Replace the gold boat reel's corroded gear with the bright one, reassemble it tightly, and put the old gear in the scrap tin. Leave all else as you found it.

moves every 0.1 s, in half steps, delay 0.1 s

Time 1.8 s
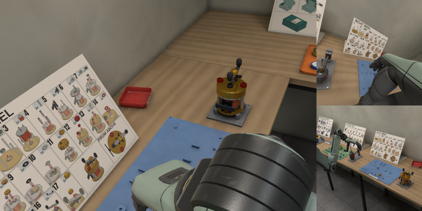C537 R493606311500600500453500588115t519487648i527625649m505626650r484626645e571610279

hold
B505500500
B516500500
B527500500
B531500500
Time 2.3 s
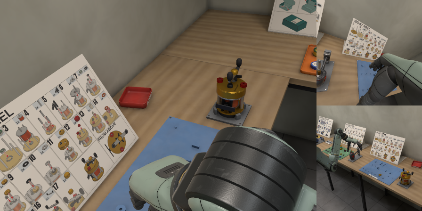C537 R492605314500600501453499588115t519487648i527625649m505626650r484626645e569610281

B524500500
hold
hold
hold
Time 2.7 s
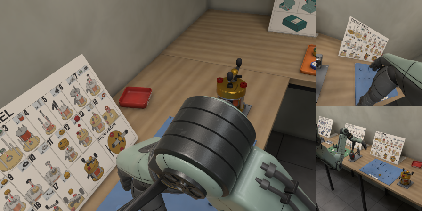C537 R487606323500600500453500588115t519487648i527625649m505626650r484626645e565610290

hold
hold
hold
hold
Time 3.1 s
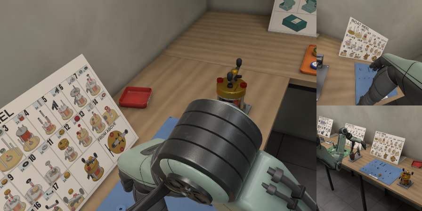C537 R487606322500600500453500588115t519487648i527625649m505626650r484626645e565610290

hold
Rm500498500
Ri497500500m500477498r500488501
Ri495500500m501448482r500451492
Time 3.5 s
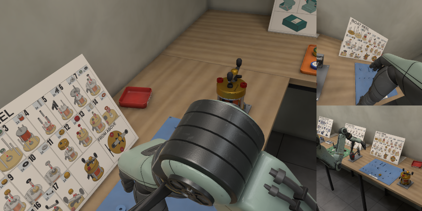C537 R488606322500600500453500588115t519487648i527625649m505624650r484626645e565610290

Ri493500499m502436455r502430465
Rm502454450r503441438
Rm502481465r504473445
Rr501495471
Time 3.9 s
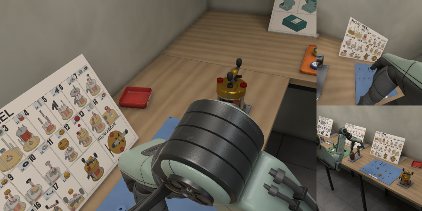C537 R488606322500600500453500588082t519487647i520621650m507554602r487549597e565610290

Rm500499492r500500491
Ri500501500
R508500515t500503501i500497500m500500496r500500499
R518500538500496500500t500507501i500493500
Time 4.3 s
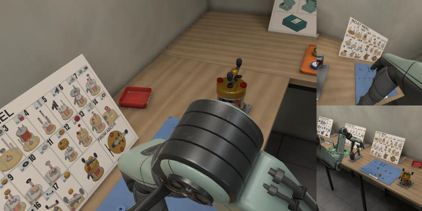C537 R488606322500600500453500588080t520487648i520621650m508552591r487548580e565610290

R529500563500494500500t500510501i500491500
R539500585500494500500t500511500i500491500
R544500593500494500500t500510500i500490500
R544500593500492500500t500510500i500490500
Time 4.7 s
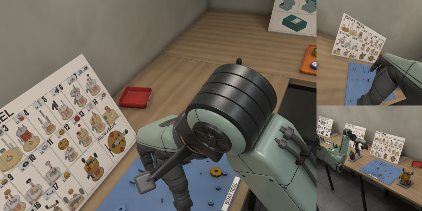C537 R495606338500600500450500586062t520499649i520609650m508553590r487548580e569612296

R544500593502492500500t500510500i500489500
R544498593502494502500t500511500i500489500
R545498591502494502500t500511500i500489500
R544498593502492500500t500510500i500489500
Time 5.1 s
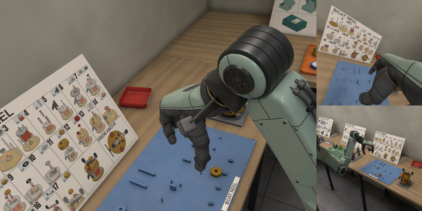C537 R505606359499600500445500583043t520512649i520595650m508553590r487548580e575613306

R544500593500492500500t500510500i500489500
R544500593500494500500t499510500i500489500
R545500591502494500500t500510500i500495500
R545500591502494500500t500510500i500496500
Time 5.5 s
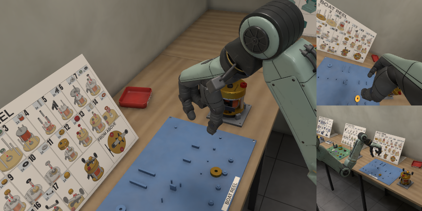C537 R515606380500600500440500580023t519525649i520582650m508553590r487548580e579611317

R542498593502494500500t501505499i501492499m500500499
R544500593502494500500t502520494i504476493m500500497r500501497
R544500593502492502500t500501500i500501500m500500501r500500501
R544500593502492502500m500500501r500500501
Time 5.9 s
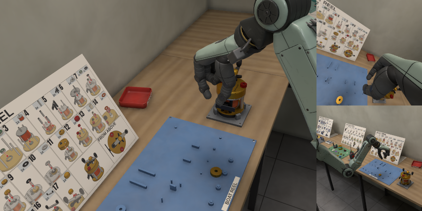C537 R524606401500600500435500576000t521540646i523566647m508553588r487549578e583608328

R544498593502494500500t499492503m500500502
R544498593502494500500i499504501
R543500591502494500500
R542500593502494500500
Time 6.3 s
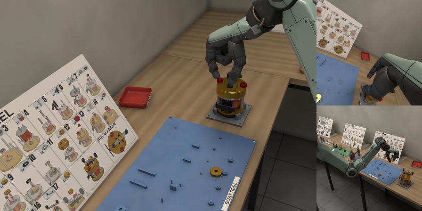C537 R533606419499600500431499573014t520533649i521579650m508553590r487548580e588602340

R544500593502492502500
R544500593502492502500
R543502587502494500500
R538504580502494500500
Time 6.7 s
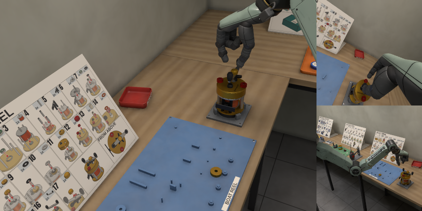C537 R543606440499600500427499568014t520533649i520579650m508553590r487548580e593593353

R526512559
R515520534504498500500
R505520513
hold
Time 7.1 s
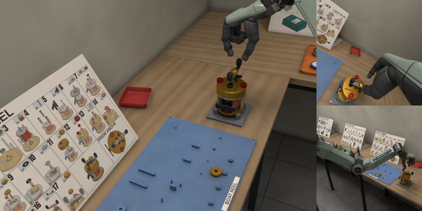C537 R549609454498600501424498566014t520533649i520579650m508553590r487548580e596585361

R498502500
hold
R500500500
hold
hold
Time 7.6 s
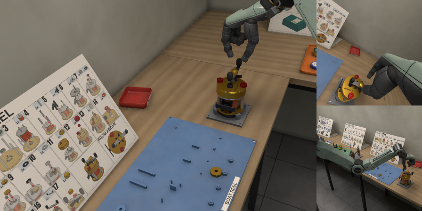C537 R549610454498600502425498566014t520533649i520579650m508553590r487548580e596586360

R500504500500508500500
R498508502500516500500
R496512504500524500500
R498514504500528500500
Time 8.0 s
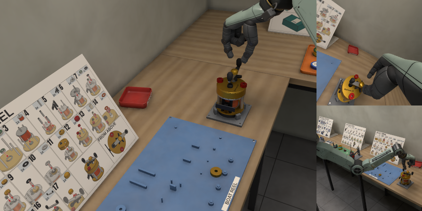C537 R549611455498600502431498572014t520533649i520579650m508553590r487548580e596587359

R498516504500530500500
R498516504500528500500
R498528502500520498500
R498538502500514498500
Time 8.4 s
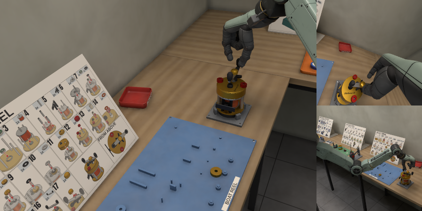C537 R548615456499600501448498585014t520533649i520579650m508553590r487548580e594590356

R498536502
R500530500
hold
R500504500
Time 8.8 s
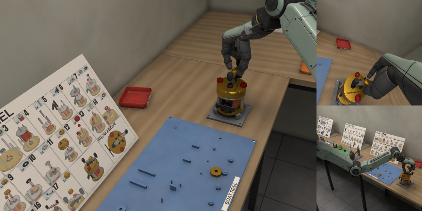C537 R548622456499600501451499587014t520533649i520579650m508553590r487548580e593592354

hold
R500500500
Rt500503500i500498500
Rt500507500i501494500
hold
Rt500506500i501494500
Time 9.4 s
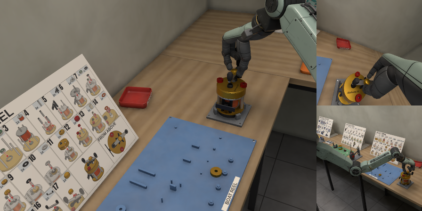C537 R548622456499600502451498587010t520536649i521577650m508553590r487548580e593593353

Rt500503499i500497499
Rt501509497i501491497m500500497r500500498
Rt501515495i502485495m500499496r500500496
Rt502517495i503484495
R500500500500498500500i503484495m500500496r500500496
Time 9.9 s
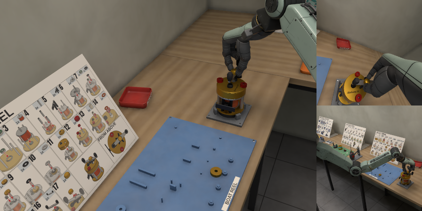C537 R548622456499600502451498587005t520539649i521573650m508552587r487549577e593593353

R500502500500490500500m500500496r500500497
R500502500500480500500t501517495m500500496r500500497
R500502500500470500500m500500496r500501497
R500502500500466502500
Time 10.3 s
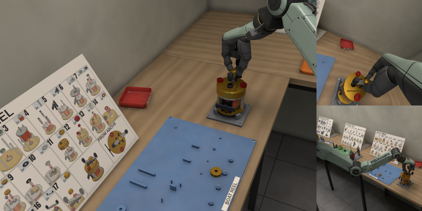C537 R548623456499600502442498581004t520539649i522573650m508552582r487549573e594592354

R500502500500464502500m500500496r500501497
R500502500500464500500
R498502500498464500500t502517495m500501497r500501497
R498502500498464500500
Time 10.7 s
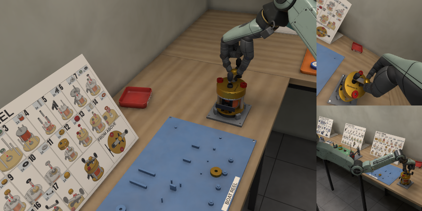C537 R548623456499600501422498562004t519539649i522573650m508552578r487550570e596588359

R500502500500464502500
R500502500500464502500m500501499r500501499
R498502500500464500500
R498502500500466500500
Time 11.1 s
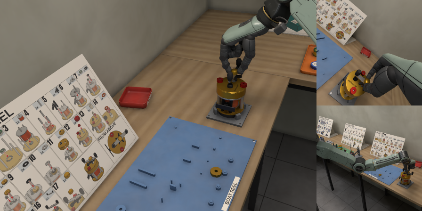C537 R548623456498600501407498538005t519539649i522573650m508554576r487551568e598580365

R500502500500480500500
hold
hold
R500498500498498500500t502513496i501488496
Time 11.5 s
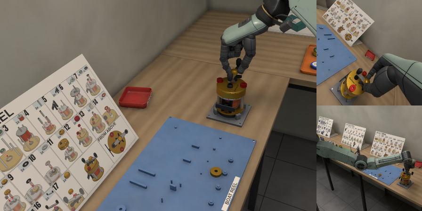C537 R548623456498600501403498525005t519539649i522573650m508554576r487551567e598574369

R500496500498496500500t501504499i500496499
R498496500500496500500t500499500i501500500
Ri501500500
R500496500500496500500i500501500
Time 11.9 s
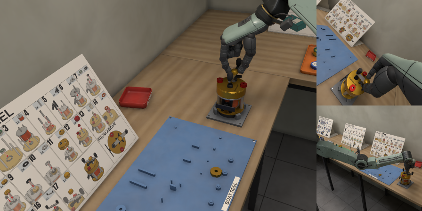C537 R548622456498600500403498523008t519537649i522574650m508554576r487551567e598573370

R504496500500498500500t500500499
R519498506500512500500t500499500i499502500
R533502508500528500500t500498500
R521502496500536500500i500499499
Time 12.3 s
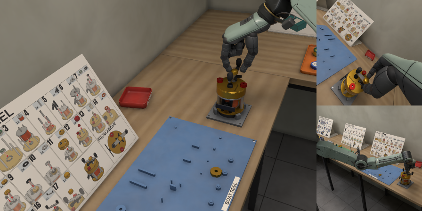C537 R550621457498600500404498528011t519537649i521580651m508554576r487551567e599573370

R500504482500536500500i501495499
R490504477500526498500i501493498
R490504477498516498500i502491498
R495506475498508500500i502490498
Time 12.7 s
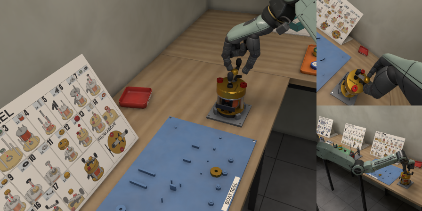C537 R550621454498600501413497549013t519536649i520582651m508554576r487551567e599585362

R496504481i502490498
R477504506i501491498
R456502532
R472500533i500500501m500500501r500500501
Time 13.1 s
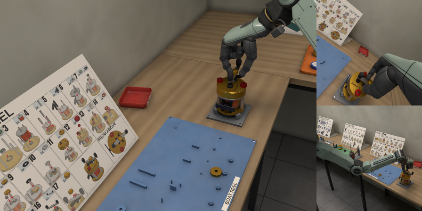C537 R547622453498600501414498551008t519535649i522571648m508554576r487551567e598587360

R504500523i499504501m500500502r500498505
R514500518t498506499i499505501
R514502522t495507499m500500502
R507504525m500500502
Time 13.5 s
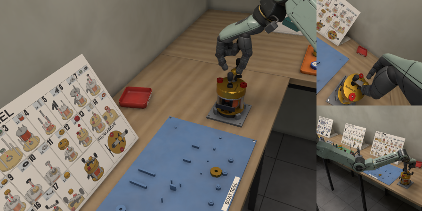C537 R546621457498600500414498551015t523531650i522575650m508554578r487550572e596581364

R506504519t495508498m500500502
R523504492t498508498m500500502
R542500468m500499502
R528498467t501500500m500500502r500500502
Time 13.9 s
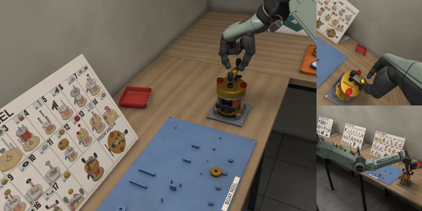C537 R550622459498600501414498551007t517538648i522576650m508554580r487549572e598580365

R498498478t502497501i500498500m500500502r500499504
R486506480498500498500m500500503
R488508479i501492499
R494506477i501491499m500500502
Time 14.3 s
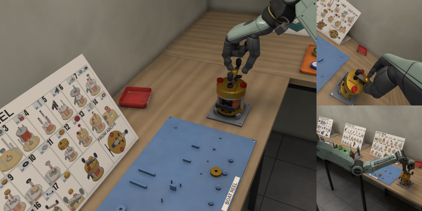C537 R550621454498600502414497552012t519537649i520583651m508553583r487549576e599586361

R496504481t500499500i501490498m500499502
R477504506i501491498
R459504530
R474500533i500499500
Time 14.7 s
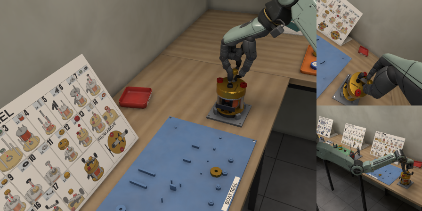C537 R546621453498600501414498551008t519536649i521572649m508552585r487549576e597587360

R502500522i499504501m500500502r500500501
R514500520t497505499
R514502522t495506499i499504501r500500501
R508504523t494507498i500502500
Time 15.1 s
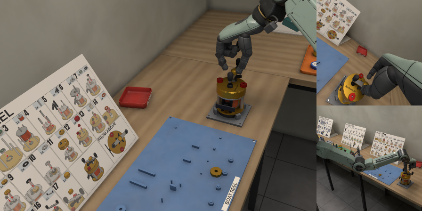C537 R546621457499600500414499552014t523531650i521575650m508552587r487548577e596581364

R506504519t495508498
R525504495t498508499
R543500470t500505499
R526498467t502500500m500500501r500500501
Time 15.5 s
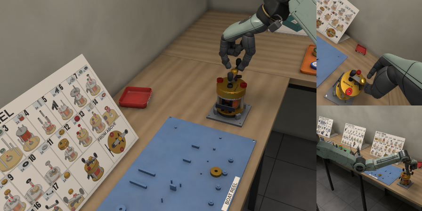C537 R550622459499600501414499551007t517538648i521577650m508552587r487549577e598580365

R499498476t502497501
R486504478i501494499r500500501
R486508478i501492499
R492508477i501491499
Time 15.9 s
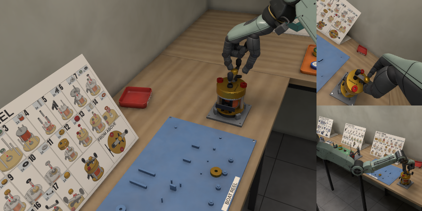C537 R550621454498600502414497552012t519536649i520583651m508552588r487548578e599586361

R496504481i501490499
R477504506i501491499
R457502530i501494499
R465500524i500499500
